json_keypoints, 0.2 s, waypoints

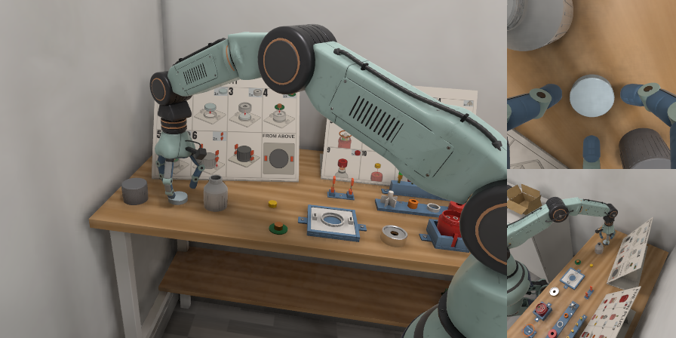R 642 -39 42, 0 0 -100, 52 85 0, 62, tips 0 -39 147, 34 20 147, -34 20 147. Base. Camera 2 517 497, 53 -73 -43, -79 -61 5
{"arm": {"points": [642.9, -39.2, 161.7, 621.1, -74.5, 41.9, 663.8, -4.3, 41.6], "thumb": [0.0, -39.3, 146.8], "index": [33.7, 19.5, 146.7], "middle": [-33.7, 19.5, 146.8]}, "base": [0.0, 0.0, 0.000]}

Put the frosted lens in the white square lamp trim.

{"arm": {"points": [641.2, -37.9, 141.7, 619.4, -73.5, 21.9, 662.4, -2.9, 21.6], "thumb": [0.0, -39.6, 146.8], "index": [33.9, 19.9, 146.5], "middle": [-33.9, 19.8, 146.6]}, "base": [-0.1, 0.0, 0.000]}
